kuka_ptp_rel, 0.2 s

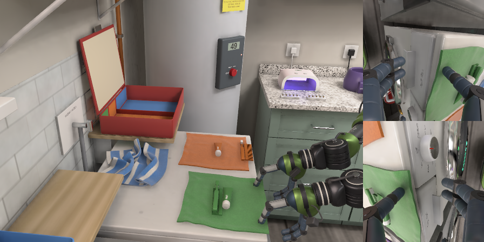R joints -49 -29 113 -72 -50 -97, 383 -81 -6, 54 -1 -84, -84 1 -54, 64, tips 0 -42 146, 12 39 146, -12 39 146. L joints -47 -30 114 -71 -47 -98, 383 90 -6, 53 0 -85, 85 0 53, 64, tips 0 42 146, 12 -39 146, -12 -39 146. Torso joints 670. Base. Camera 561 791 628, 11 -90 -42, -99 -13 1

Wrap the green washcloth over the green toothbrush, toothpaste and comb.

R: GRIP(60.8)
R: SET_thumb({thumb_x 0.0, thumb_y -1.2, thumb_z -0.1})
L: PTP_REL {A1 -0.14, A2 -0.02, A3 0.17, A4 0.10, A5 -0.18, A6 -0.13}
L: GRIP(57.6)
L: SET_thumb({thumb_x 0.0, thumb_y -2.1, thumb_z 0.0})
L: SET_index({index_x 0.0, index_y 2.3, index_z 0.0})
L: SET_middle({middle_x 0.0, middle_y 2.4, middle_z 0.0})
